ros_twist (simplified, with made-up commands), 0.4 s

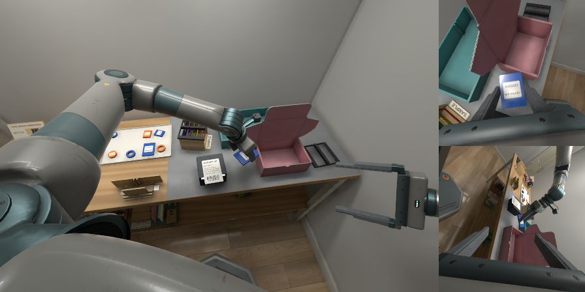R 474 -226 240, 17 84 -52, 60 33 73, 128. L 589 81 117, 33 -21 -92, -55 -84 0, 65. Base. Head 21 51. Camera 125 27 734, 58 23 -78, 36 -93 0

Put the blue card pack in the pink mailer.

right_twist: {linear: {x: 0.000, y: -0.001, z: 0.000}, angular: {x: 0.00, y: 0.00, z: 0.00}}
right_gripper: {position: 0.128}
left_twist: {linear: {x: 0.039, y: -0.075, z: 0.006}, angular: {x: 0.01, y: -0.01, z: 0.68}}
left_gripper: {position: 0.061}
cmd_vel: {linear: {x: 0.000, y: 0.000}, angular: {z: 0.000}}
head: {pan: 0.00, tilt: 0.00}
